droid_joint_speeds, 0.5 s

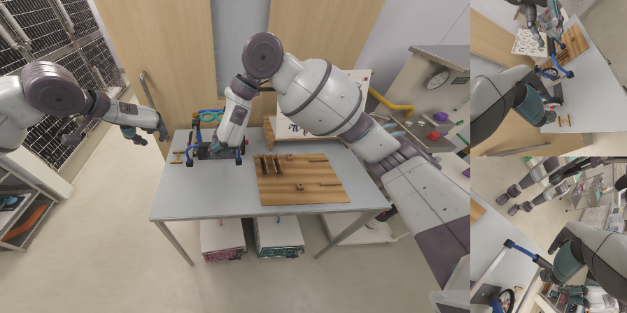R joints 72 32 -51 119 98 -93 -103, 512 32 1188, 42 48 -77, -91 19 -38, 27, tips 21 25 153, 22 91 155, 9 54 93. L joints 80 73 -67 127 83 -55 -24, 563 243 1163, 33 11 -94, -33 94 0, 18, tips 21 -31 153, 23 -85 155, 8 -54 93. Torso joints 557. Head -3 47. Camera 123 -4 1537, 68 -3 -73, -5 -100 0

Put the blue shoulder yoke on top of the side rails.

[0.09, 0.23, 0.19, -0.02, 0.30, -0.13, -0.10, 0.77, 0.000, 0.000, 0.000, 0.000, 0.000, 0.000, 0.000, 0.000, 0.000, 0.00, 0.00, 0.00, 0.00, 0.00, 0.00, 0.00, 0.85, 0.000, 0.000, 0.000, 0.000, 0.000, 0.000, 0.000, 0.000, 0.000, 0.000, 0.00, 0.00]
